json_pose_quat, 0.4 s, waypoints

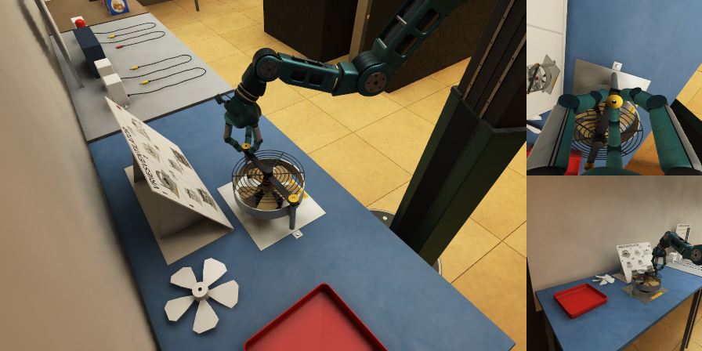R 582 37 135, 0 0 -100, -96 -28 0, 22, tips 0 -19 153, 17 10 154, -17 10 154. Base. Camera 546 717 717, -1 -69 -72, -100 5 -4
{"arm": {"position": [0.582, 0.037, 0.135], "rotation": [0.000, -0.799, 0.601, 0.000], "gripper": 0.022, "thumb": [0.000, -0.019, 0.153], "index": [0.017, 0.010, 0.154], "middle": [-0.017, 0.010, 0.154]}, "base": [0.000, 0.000, 0.000]}

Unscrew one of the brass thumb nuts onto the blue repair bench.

{"arm": {"position": [0.583, 0.036, 0.136], "rotation": [-0.001, -0.800, 0.600, -0.002], "gripper": 0.005, "thumb": [0.000, -0.008, 0.148], "index": [0.001, 0.000, 0.145], "middle": [-0.003, 0.002, 0.146]}}
